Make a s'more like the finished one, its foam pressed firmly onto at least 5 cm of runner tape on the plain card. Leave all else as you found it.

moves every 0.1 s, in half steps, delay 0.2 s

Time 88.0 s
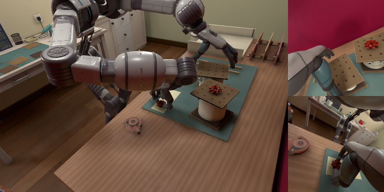C538 R507647416500600500438500579019t525530633i526584635m509555582e420574395 L570614442502600499406502534119t522528644i530356645m506356646e554579566

R511424505500514500500 L495476619e522498604
R524408510500524500500 L493478618e518500609
R547406517500534500500 L493480618e513496605
R567420527502540501500 L493480618e509496610
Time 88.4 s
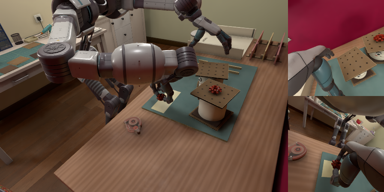C538 R508635416500600500443500582019t525530633i526584635m509555582e419571394 L569605465503600498406503534119t522528644i530356645m506356646e559577584

R588438534502544501500 L494480614e504494606
R600458536500546500500 L496484606e499494597
R607468539500548500500 L496488578
R607472539501548498500e557484519 L499492551
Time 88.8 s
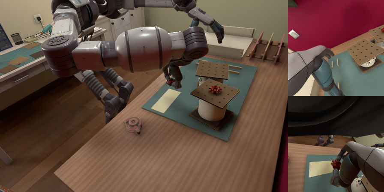C538 R522620422499600500468500595018t525530633i526584635m509555582e425566395 L567601488503600498406503534119t522528644i530356645m506356646e561576605

R607472539501550498500 L496498524
R607472539499548497500
R607474539499546497500
R605476539500544496500e557486525
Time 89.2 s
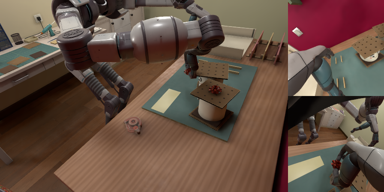C538 R541614429499600500497500600018t525530633i526584635m509555582e437563399 L567600497502600499406502534119t522528644i530356645m506356646e560576617

R601482537502538496500e553484528 L502500501
R591490535499532497500
R566506525499522497500t500502500i500496500
R540518514499514497500
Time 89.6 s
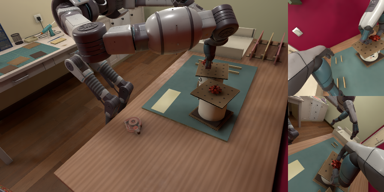C538 R562609436499600500527500596018t525530633i526584635m509555582e450560405 L567600497502600499406502534119t522528644i530356645m506356646e560575616

R516518502
hold
hold
hold
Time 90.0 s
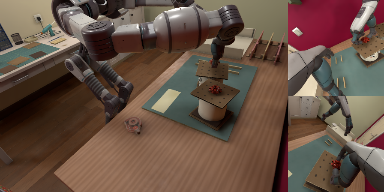C538 R572611440499600500537500593018t525531633i525583636m509555582e456561409 L567600497502600499406502534119t522528644i530356645m506356646e560575617

hold
R497510501
R496520500
R495528502
